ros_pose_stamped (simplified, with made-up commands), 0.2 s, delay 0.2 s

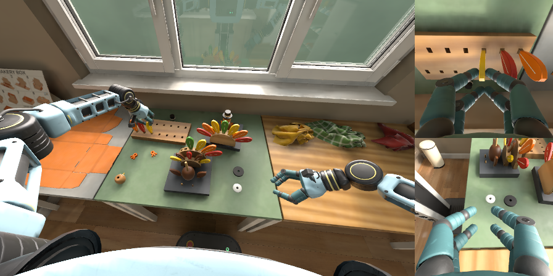R 323 -231 134, 2 73 -69, 100 -1 2, 23, tips 19 -20 131, 19 20 131, -19 20 131, -19 -20 131. L 633 372 116, 34 -2 -94, 6 100 0, 9, tips 19 10 131, 19 -15 131, -19 -6 131, -19 8 131. Base. Camera 129 7 634, 62 6 -78, 9 -100 0
right_pose: {position: {x: 0.3235, y: -0.2306, z: 0.1343}, orientation: {x: -0.650, y: -0.648, z: -0.289, w: 0.272}}
right_gripper: {position: 0.0234}
right_thumb: {thumb_x: 0.0185, thumb_y: -0.0197, thumb_z: 0.1307}
right_index: {index_x: 0.0186, index_y: 0.0199, index_z: 0.1314}
right_middle: {middle_x: -0.0186, middle_y: 0.0197, middle_z: 0.1309}
right_ring: {ring_x: -0.0186, ring_y: -0.0198, ring_z: 0.1311}
left_pose: {position: {x: 0.6331, y: 0.3725, z: 0.1157}, orientation: {x: 0.032, y: 0.985, z: -0.004, w: 0.172}}
left_gripper: {position: 0.0090}
left_thumb: {thumb_x: 0.0186, thumb_y: 0.0098, thumb_z: 0.1312}
left_index: {index_x: 0.0186, index_y: -0.0154, index_z: 0.1310}
left_middle: {middle_x: -0.0186, middle_y: -0.0059, middle_z: 0.1315}
left_ring: {ring_x: -0.0186, ring_y: 0.0082, ring_z: 0.1314}
base: {forward: 0.0000, left: 0.0000, turn_left: 0.000}

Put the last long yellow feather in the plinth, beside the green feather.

right_pose: {position: {x: 0.3234, y: -0.2307, z: 0.1343}, orientation: {x: -0.650, y: -0.648, z: -0.289, w: 0.271}}
right_gripper: {position: 0.0233}
right_thumb: {thumb_x: 0.0185, thumb_y: -0.0201, thumb_z: 0.1307}
right_index: {index_x: 0.0186, index_y: 0.0205, index_z: 0.1305}
right_middle: {middle_x: -0.0186, middle_y: 0.0193, middle_z: 0.1309}
right_ring: {ring_x: -0.0186, ring_y: -0.0193, ring_z: 0.1312}
left_pose: {position: {x: 0.6331, y: 0.3725, z: 0.1158}, orientation: {x: 0.032, y: 0.985, z: -0.004, w: 0.172}}
left_gripper: {position: 0.0000}
left_thumb: {thumb_x: 0.0186, thumb_y: 0.0031, thumb_z: 0.1280}
left_index: {index_x: 0.0186, index_y: -0.0057, index_z: 0.1276}
left_middle: {middle_x: -0.0186, middle_y: 0.0043, middle_z: 0.1264}
left_ring: {ring_x: -0.0186, ring_y: -0.0030, ring_z: 0.1266}
base: {forward: 0.0002, left: 0.0002, turn_left: 0.000}
